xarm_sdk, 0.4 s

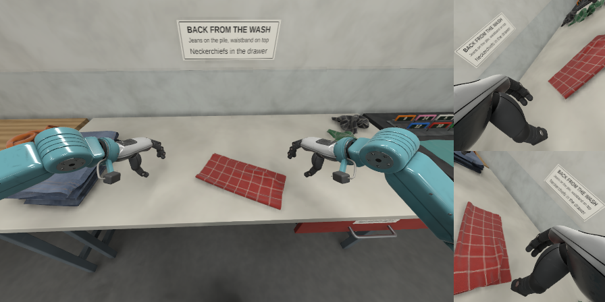R 503 -233 988, 19 9 -98, 88 42 21, 60, tips 15 9 125, 21 84 126, 4 84 126. L 503 237 988, 19 -9 -98, -89 42 -21, 60, tips 15 -9 124, 21 -84 125, 4 -84 125. Base. Head 0 42. Camera 155 1 1359, 74 0 -67, 0 -100 0
right.set_servo_cartesian([503.4, -233.2, 988.2, 168.0, -0.2, 115.3])
right.set_gripper_position(529)
right.move_thumb(14.8, 9.0, 124.5)
right.move_index(21.5, 83.7, 125.9)
right.move_middle(3.7, 83.8, 125.8)
left.set_servo_cartesian([502.6, 237.0, 987.5, -168.1, 0.1, -115.1])
left.set_gripper_position(528)
left.move_thumb(14.9, -9.3, 124.4)
left.move_index(21.4, -83.9, 125.3)
left.move_middle(4.0, -84.2, 125.2)
base.move(0.0, 0.0, 0.0)
head.move(0.0, 42.1)

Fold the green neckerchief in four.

right.set_servo_cartesian([504.0, -234.2, 987.6, 168.0, -0.3, 115.3])
right.move_thumb(15.1, 9.6, 124.5)
right.move_index(21.4, 83.4, 125.9)
right.move_middle(3.8, 83.5, 125.9)
left.set_servo_cartesian([502.9, 236.2, 987.5, -168.1, 0.1, -115.1])
left.set_gripper_position(530)
left.move_thumb(15.0, -9.1, 124.4)
left.move_index(21.4, -84.1, 125.3)
left.move_middle(4.0, -84.1, 125.2)
base.move(23.8, -77.1, 0.0)
head.move(0.0, 42.3)
